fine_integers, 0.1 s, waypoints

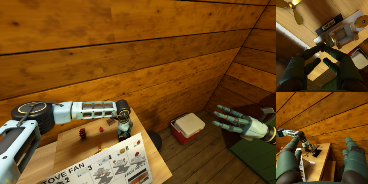R 437 -329 370, 60 80 -7, 73 -58 -37, 112, tips 19 -66 131, 19 66 131, -19 66 131, -19 -66 131. L 457 102 133, 0 0 -100, 95 -31 0, 5, tips 19 10 131, 19 -11 131, -19 -11 131, -19 11 131. Base. Camera 138 4 714, 78 5 -62, 7 -100 0
43680,-32897,36980,-17667,-5012,-13598,11170,1857,-6584,13116,1857,6568,13122,-1857,6568,13122,-1857,-6568,13122,45717,10222,13324,-25432,-18420,-72,521,1885,1028,13114,1857,-1113,13104,-1857,-1094,13112,-1857,1090,13121,0,0,0

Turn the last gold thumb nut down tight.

43798,-32864,36953,-17674,-5020,-13603,11170,1857,-6583,13116,1857,6567,13123,-1857,6567,13122,-1857,-6567,13123,45018,10704,12913,-28776,-12541,-4,699,1870,1099,13168,1857,-1165,13084,-1857,-1116,13068,-1857,1109,13076,7,4,-1
